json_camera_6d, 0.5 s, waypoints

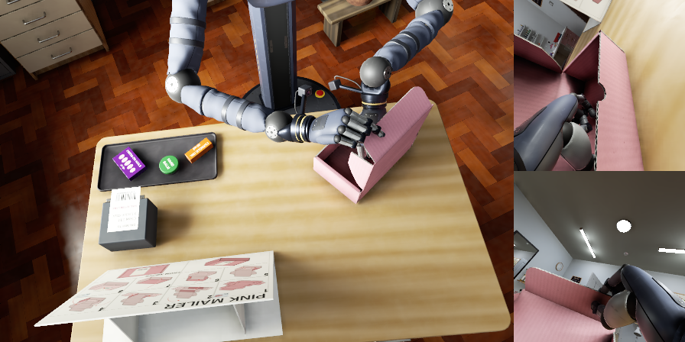R 250 -75 802, 94 35 0, 9 -26 -96, 0, tips 17 41 121, 17 53 124, 7 45 62, -10 43 56, -22 42 51. L 305 -53 1050, 34 51 79, 32 -85 41, 29, tips 14 -17 107, 16 -78 108, 7 -43 75, -10 -40 66, -22 -39 59. Camera 943, -10 -44 -89
{"right": {"position": [0.250, -0.075, 0.802], "rotation": [0.339, -0.900, 0.273, 0.093, -0.257, -0.962], "gripper": 0.000, "thumb": [0.017, 0.041, 0.121], "index": [0.017, 0.053, 0.124], "middle": [0.007, 0.045, 0.062], "ring": [-0.010, 0.043, 0.056], "little": [-0.022, 0.042, 0.051]}, "left": {"position": [0.305, -0.053, 1.050], "rotation": [-0.885, -0.116, 0.450, 0.320, -0.854, 0.410], "gripper": 0.029, "thumb": [0.014, -0.017, 0.107], "index": [0.016, -0.078, 0.108], "middle": [0.007, -0.043, 0.075], "ring": [-0.010, -0.040, 0.066], "little": [-0.022, -0.039, 0.059]}}

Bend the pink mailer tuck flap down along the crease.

{"right": {"position": [0.263, -0.045, 0.837], "rotation": [0.341, -0.876, 0.342, -0.038, -0.376, -0.926], "gripper": 0.000, "thumb": [0.018, 0.062, 0.111], "index": [0.022, 0.027, 0.109], "middle": [0.007, 0.045, 0.062], "ring": [-0.011, 0.042, 0.056], "little": [-0.021, 0.041, 0.052]}, "left": {"position": [0.310, -0.044, 1.071], "rotation": [-0.884, -0.122, 0.451, 0.319, -0.863, 0.393], "gripper": 0.033, "thumb": [0.018, -0.012, 0.110], "index": [0.016, -0.079, 0.109], "middle": [0.006, -0.043, 0.075], "ring": [-0.010, -0.040, 0.066], "little": [-0.021, -0.039, 0.059]}}
